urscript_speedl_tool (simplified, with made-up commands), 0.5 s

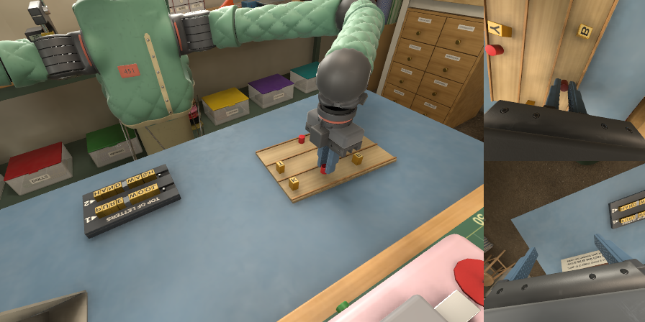R -591 168 295, 0 100 0, 93 0 36, 110. L 157 401 422, 1 100 1, 46 1 -89, 16. Camera 442, -6 66 75, 100 8 0

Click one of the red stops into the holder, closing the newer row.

right: speedl(in_tool([0.000, 0.000, 0.000, 0.00, 0.00, 0.00]), a=5)
right: rq_move(0)
left: speedl(in_tool([-0.073, -0.032, -0.068, 0.00, 0.00, 0.00]), a=5)
left: rq_move(234)
